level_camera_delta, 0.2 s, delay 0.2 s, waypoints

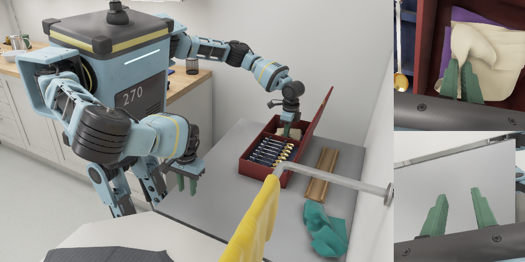R -47 649 738, 1 100 -1, -86 1 51, 34. L 380 690 1138, -1 100 0, 52 0 86, 7. Base. Camera 750, -1 50 86, 100 2 0

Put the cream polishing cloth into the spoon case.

R500500500501500501499 L502512504500501500498 B500500500
